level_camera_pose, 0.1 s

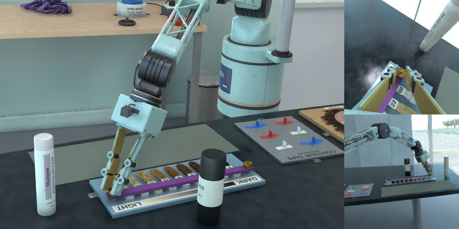R -123 774 1327, -31 88 -35, -77 -2 63, 26. Camera 839, 2 39 92, 100 -5 0
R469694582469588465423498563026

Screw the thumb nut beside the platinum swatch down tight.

R469694582464588470436500577018
